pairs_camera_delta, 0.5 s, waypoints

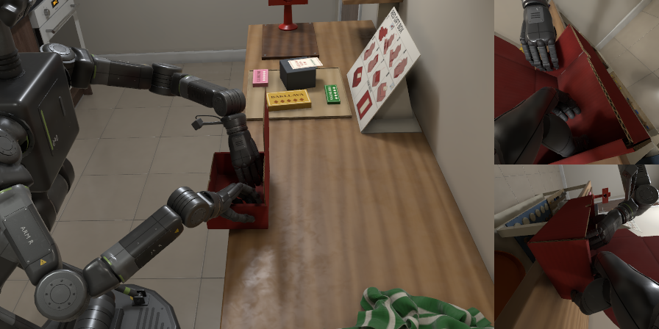R 6 130 1270, 72 52 45, 4 -69 73, 4, tips 11 39 122, 21 57 123, 4 58 124, -13 61 122, -29 61 109. L 0 42 1430, 27 73 63, -11 -63 77, 39, tips 15 -19 124, 21 -73 125, 3 -73 126, -12 -74 122, -28 -76 109. Base. Camera 1746, -5 -81 -58

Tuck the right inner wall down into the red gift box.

R: position x=+0 y=+25 z=+20 rotation rx=+0.3 ry=+0.0 rz=+0.1 grip=-4 thumb thumb_x=+5 thumb_y=+12 thumb_z=-4 index index_x=+0 index_y=-1 index_z=-1 middle middle_x=+0 middle_y=-4 middle_z=-1 ring ring_x=+1 ring_y=-4 ring_z=-1 little little_x=+1 little_y=+0 little_z=+0 | L: position x=-1 y=+12 z=+9 rotation rx=+1.0 ry=-0.3 rz=+0.7 grip=+15 thumb thumb_x=-1 thumb_y=+2 thumb_z=+0 index index_x=+3 index_y=-27 index_z=+0 middle middle_x=+0 middle_y=+0 middle_z=+0 ring ring_x=+0 ring_y=+0 ring_z=+0 little little_x=+0 little_y=+0 little_z=+0 | base forward=+0 left=+0 turn_left=+0.0
